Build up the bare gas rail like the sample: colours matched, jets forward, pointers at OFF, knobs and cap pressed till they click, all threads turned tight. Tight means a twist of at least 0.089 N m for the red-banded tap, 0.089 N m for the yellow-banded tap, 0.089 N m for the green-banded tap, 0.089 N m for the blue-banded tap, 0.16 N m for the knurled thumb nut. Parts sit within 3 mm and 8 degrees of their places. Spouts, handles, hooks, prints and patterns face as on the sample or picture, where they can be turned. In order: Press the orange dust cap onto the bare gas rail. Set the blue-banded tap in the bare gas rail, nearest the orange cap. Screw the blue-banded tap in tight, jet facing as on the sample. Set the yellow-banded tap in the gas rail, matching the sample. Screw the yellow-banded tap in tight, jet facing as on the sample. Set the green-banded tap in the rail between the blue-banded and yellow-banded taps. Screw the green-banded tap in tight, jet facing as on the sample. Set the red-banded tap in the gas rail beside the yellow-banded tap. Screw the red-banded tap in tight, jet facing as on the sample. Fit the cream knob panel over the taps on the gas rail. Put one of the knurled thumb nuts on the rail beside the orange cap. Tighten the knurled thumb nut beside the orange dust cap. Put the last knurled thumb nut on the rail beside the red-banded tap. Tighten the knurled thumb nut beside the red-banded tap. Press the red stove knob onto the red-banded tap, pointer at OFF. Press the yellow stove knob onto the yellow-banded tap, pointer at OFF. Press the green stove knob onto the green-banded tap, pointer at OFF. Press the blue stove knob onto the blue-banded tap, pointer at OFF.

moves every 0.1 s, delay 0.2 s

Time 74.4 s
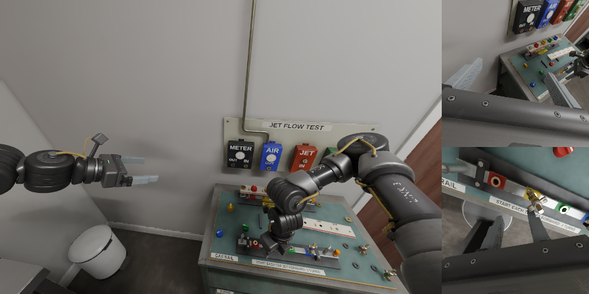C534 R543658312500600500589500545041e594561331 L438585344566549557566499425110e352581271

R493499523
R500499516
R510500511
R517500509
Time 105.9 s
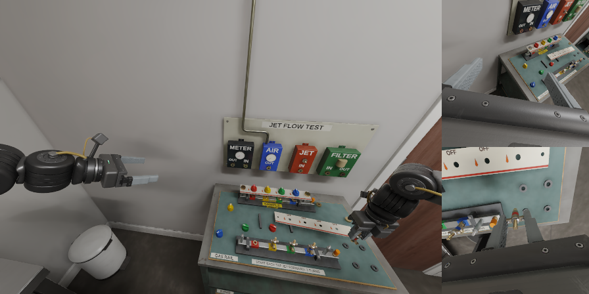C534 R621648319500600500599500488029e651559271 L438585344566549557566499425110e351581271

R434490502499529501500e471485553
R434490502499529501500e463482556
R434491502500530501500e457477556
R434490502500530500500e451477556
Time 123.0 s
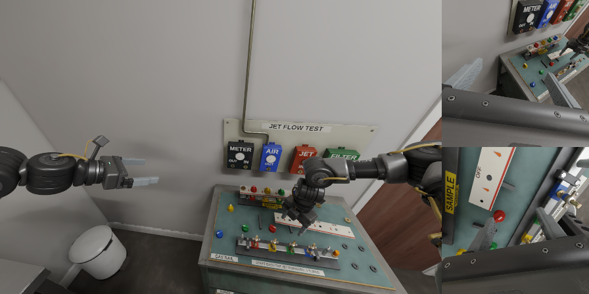C534 R575658336497600498541500409072e623558313 L438586344566549557566499425110e352582271

R555519518500531500500
R544517515500521500500
R529515509501511500500
R513510505501503500500
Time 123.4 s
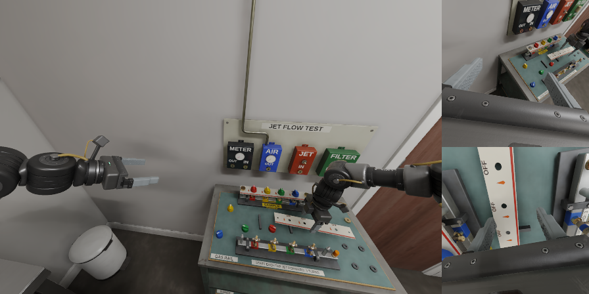C534 R598666344495600499491499400072e632562304 L438586344566549557566499425110e351582270

hold
hold
hold
hold
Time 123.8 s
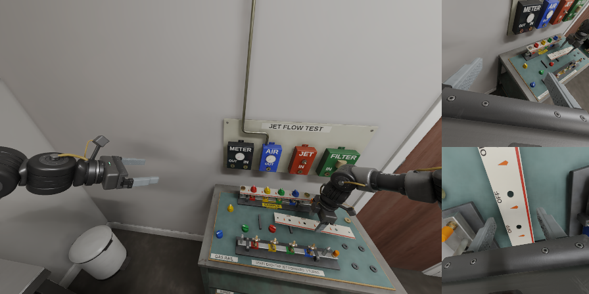C534 R607671346495600500481499402072e633565302 L438586344566549557566499425110e351582270

R500507500
R500514500500501500500
R500516500
R500513501
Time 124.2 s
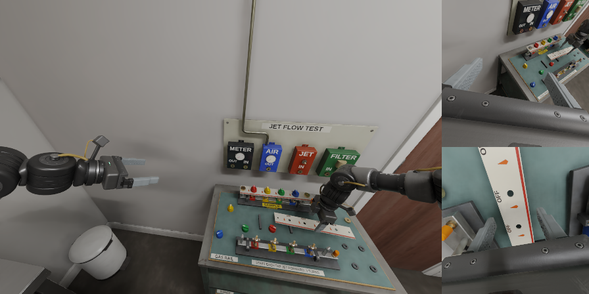C534 R606672346495600500481499402072e633565302 L438586344566549557566499425110e352582270

R500509500
R500505499500500500474
R500502500
hold
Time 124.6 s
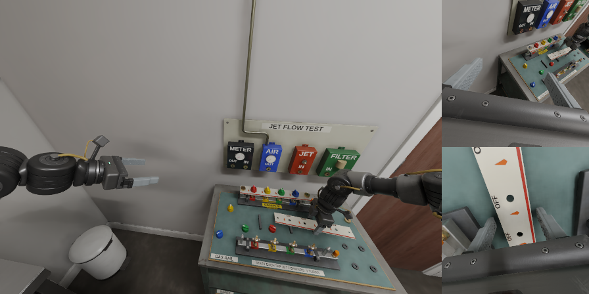C534 R606677346495600500480499402072e632569304 L438586344566549557566499425110e352582270

hold
hold
hold
R500498500
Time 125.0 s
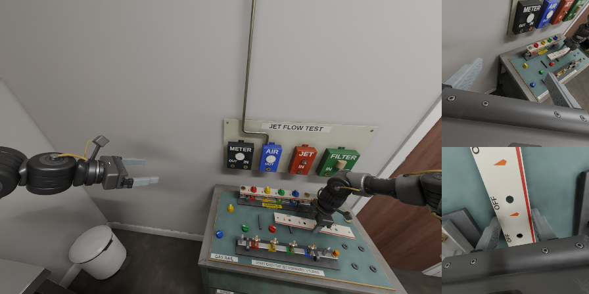C534 R607678346495600500480499402053e632569304 L438586344566549557566499425110e352582270

R500492500500500500490
R498483499
R493470496e506483496
R485461491e507479495
R473462484500499500500e505481496
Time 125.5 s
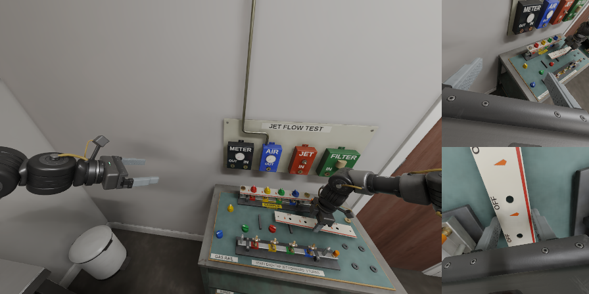C534 R606674346495600500480499402053e632567303 L438586344566549557566499425110e351582270

R463468478500498499500e501485501
R455473475500498499500
R451476472499497498500
R449476472
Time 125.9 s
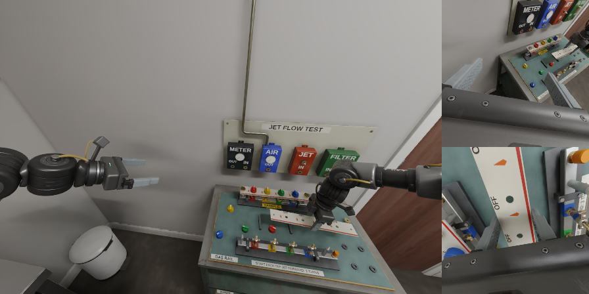C534 R594660339496600501481500402053e634560301 L438587344566549558566499425110e351582270

R449476472500497499500e475488524
R450477471500498499500e471485527
R453480472499498498500
R461493477
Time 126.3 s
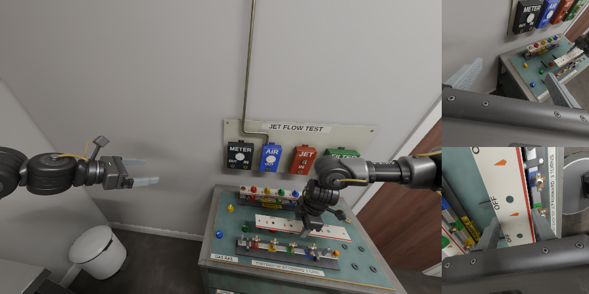C534 R574649328498600501485501401053e628555308 L438586344566549557566499425110e351582270

R469507483
R483517490
R493518496
R500512499
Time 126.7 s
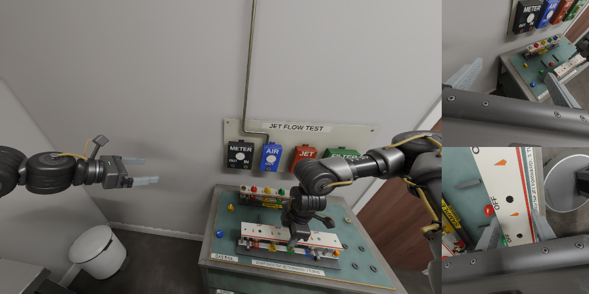C534 R559648319500600500486500401053e615553319 L438586344566549557566499425110e352582271

hold
hold
hold
hold
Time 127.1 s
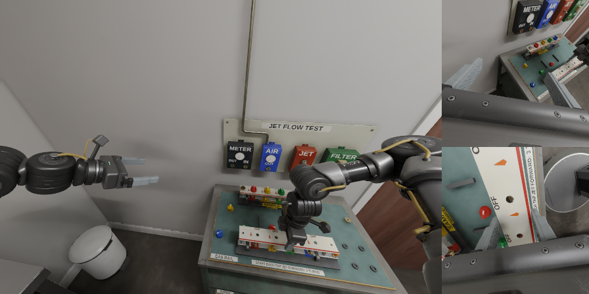C534 R558652319500600500486500401053e613557321 L438586344566549557566499425110e351581270

R499503500
R499508500
R499510499
R500510499
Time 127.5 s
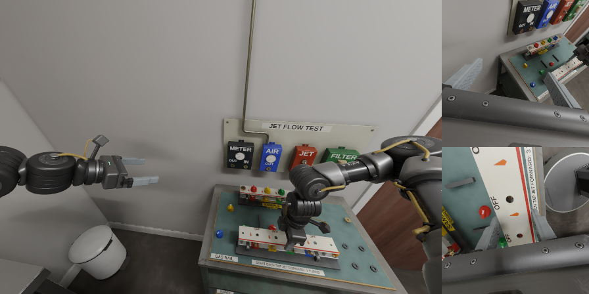C534 R558653319500600500486500401053e613557321 L438586344566549557566499425110e351582271

R500508500
R500507500
R500505500
R500503500501500500500
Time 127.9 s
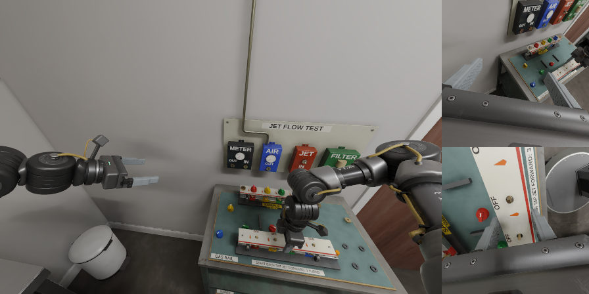C534 R558657319500600500486500401053e612561321 L438586344566549557566499425110e352582271

R500501500
hold
hold
R500501500500500500513
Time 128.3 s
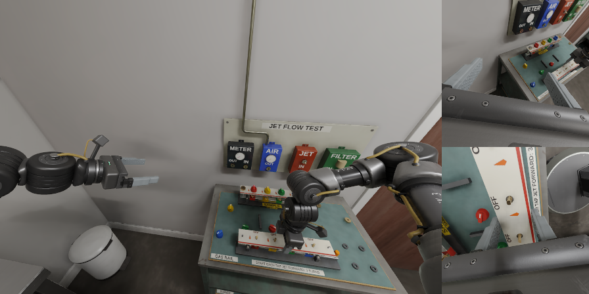C534 R558658319500600501486501401053e612562321 L438586344566549557566499425110e352582271

hold
hold
hold
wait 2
R500496499
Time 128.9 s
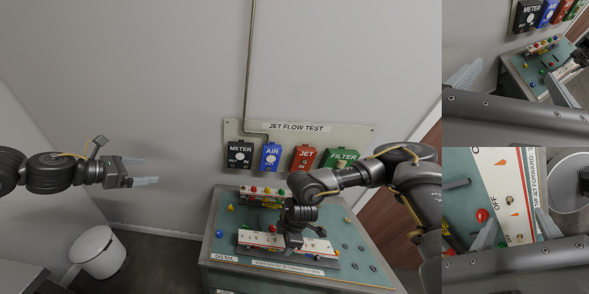C534 R558659319500600501486501401066e612562321 L438586344566549557566499425110e352582270

R500488499
R506479502e506481496
R514472505
R527476509500497500475
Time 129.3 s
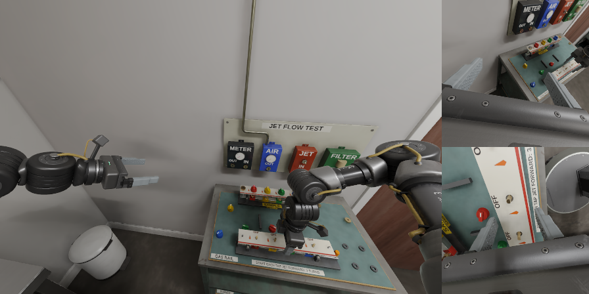C534 R558655319500600501486501401066e612561321 L438586344566549557566499425110e352582271

R541489514500494500500
R551503518499490500500
R557510520499486500500
R558512520500484500500e531505466
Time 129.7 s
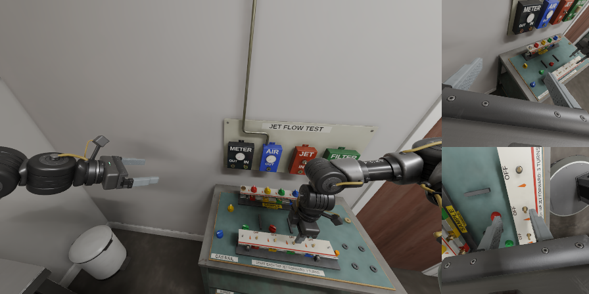C534 R571649324500600501492501400042e623554314 L438586344566549557566499425110e352582271

R557511520501483499500e524503471
R556511519501482499500e521503474
R557511520501482500500e515505478
R557511520500483500500e513505483
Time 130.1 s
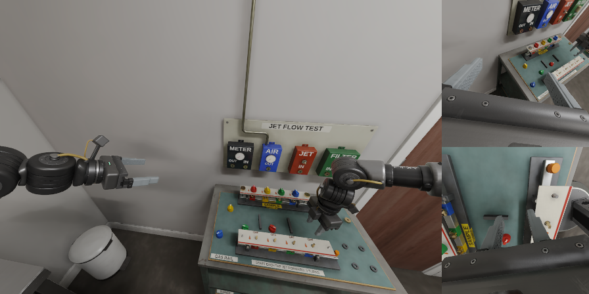C534 R591653330500600500511500401041e635556300 L438586344566549557566499425110e351582270

R557512520500483500500e507503490
R557512520500482499500
R557511521501482499500
R557511520501482499500
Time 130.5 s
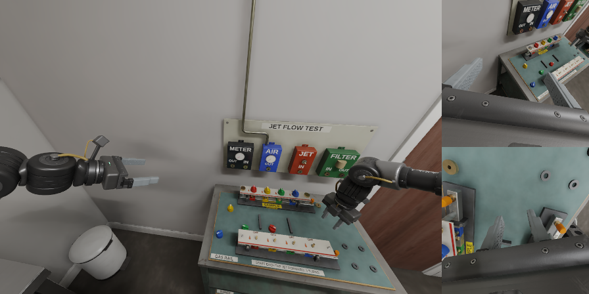C534 R617658339499600499537500407041e641558292 L438586344566549557566499425110e351582270

R557511520501483500500
R553513519500486500500
R547514518500491499500e485519517
R533515514501495499500e488522517
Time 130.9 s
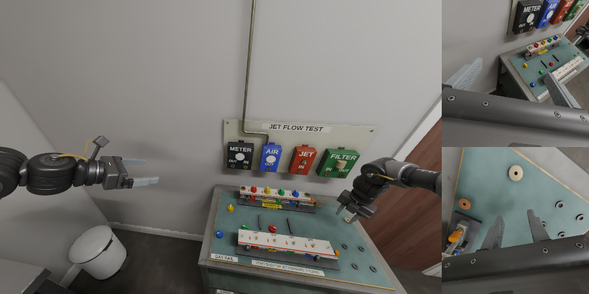C534 R641663347499600500558500419041e640560294 L438586344566549558566499425110e351582270

R517517507
R506514503
hold
R499502500
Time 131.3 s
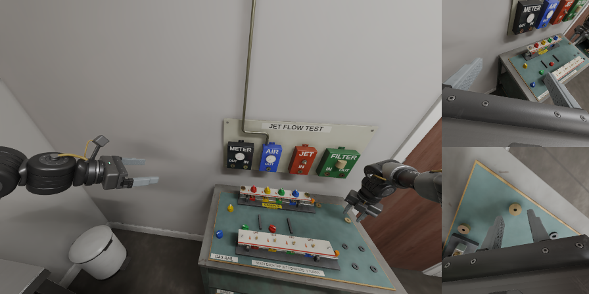C534 R653668351499600500563500423041e635568300 L438586344566549557566499425110e351582270

hold
hold
R500507500499500500500
R500514500
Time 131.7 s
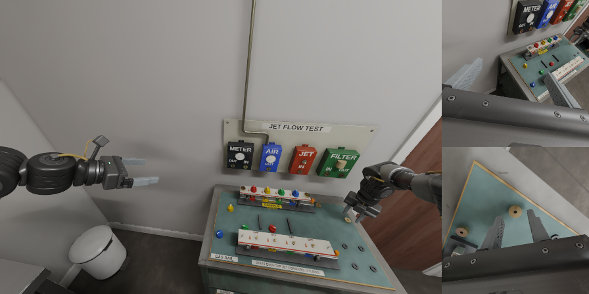C534 R653670352500600500564500423041e634569301 L438586344566549557566499425110e352582270

R500516500
R500513501
R500508500
R499505500500500500475
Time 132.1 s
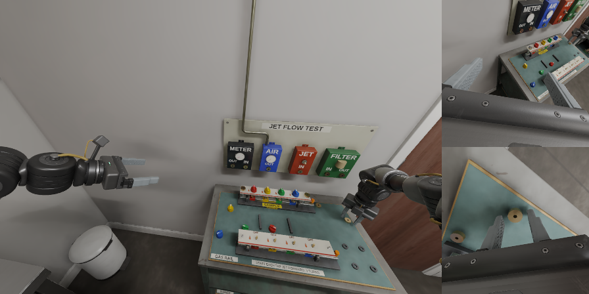C534 R653675352500600499564500423041e632572303 L438586344566549557566499425110e352582270

R499502500
hold
hold
hold
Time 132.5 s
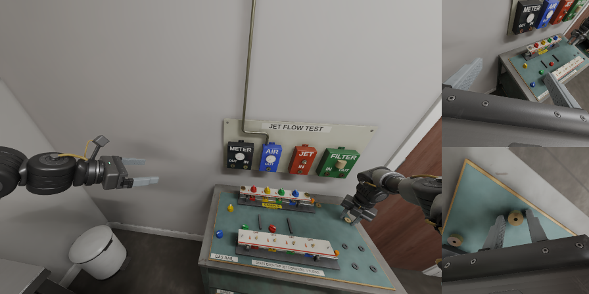C534 R653677352500600499564500423030e631574304 L438586344566549557566499425110e352582271

hold
R500499499
R498493498500500500490
R494486496500497500500
R483482488500486500500
R473481480500472500500
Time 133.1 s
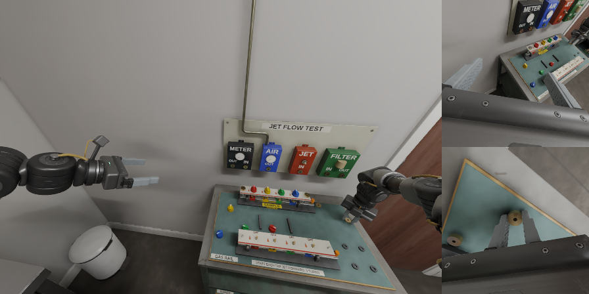C534 R653677351500600499563500423024e632573303 L438586344566549557566499425110e351582270

R469482477500459500500
R470484479500451501500
R471486480500447501500
R472486481500447500500
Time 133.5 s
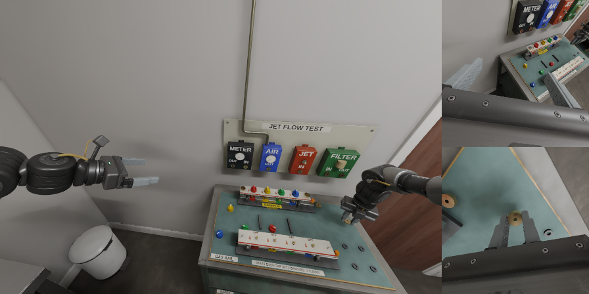C534 R644669345501600500586499449024e639565294 L438586344566549557566499425110e351582271

R472486480500447500500
R472486480499447500500e508498486 Le500501500
R472486480499447501500
R472486480499447501500
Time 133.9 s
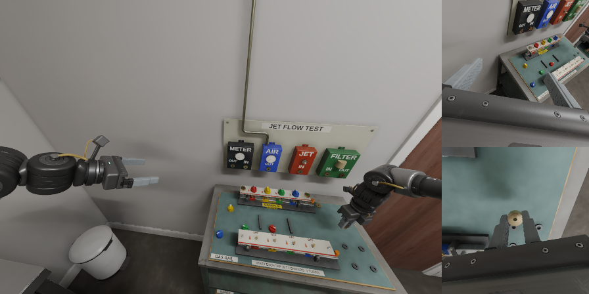C534 R632663337501600500598499522024e644560287 L438586344566549557566499425110e351582270

R473485481500447500500
R472486481500447500500
R472485481499447500500
R472486480499448500500
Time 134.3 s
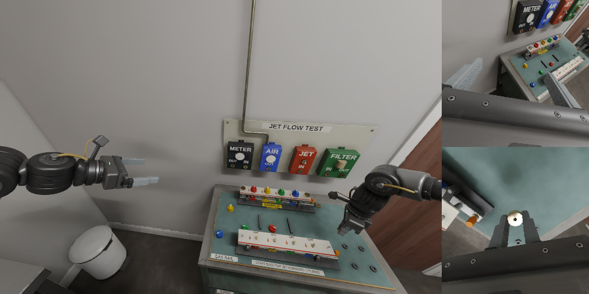C534 R622658330500600500564500577024e646560282 L438586344566549557566499425110e352582271

R472486480499447500500e499493501
R472486480499449501500
R471487480499460501500
R472491480500473500500
